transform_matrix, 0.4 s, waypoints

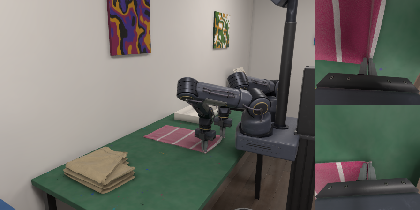R 317 -106 816, 0 1 -100, -100 0 0, 4. L 328 160 816, 0 0 -100, -100 0 0, 4. Base. Camera -191 1393 1416, 55 -80 -24, -83 -56 -2
right matrix: -0.002 -1.000 0.004 0.317 -1.000 0.002 0.008 -0.106 -0.008 -0.003 -1.000 0.816; gripper: 0.004
left matrix: -0.005 -1.000 -0.003 0.328 -1.000 0.005 0.002 0.160 -0.002 0.003 -1.000 0.816; gripper: 0.004
base: 0.000 0.000 0.000

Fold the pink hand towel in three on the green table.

right matrix: -0.002 -1.000 0.003 0.320 -1.000 0.002 -0.002 -0.107 0.002 -0.003 -1.000 0.828
left matrix: -0.003 -1.000 0.000 0.331 -1.000 0.003 0.004 0.160 -0.004 0.000 -1.000 0.828
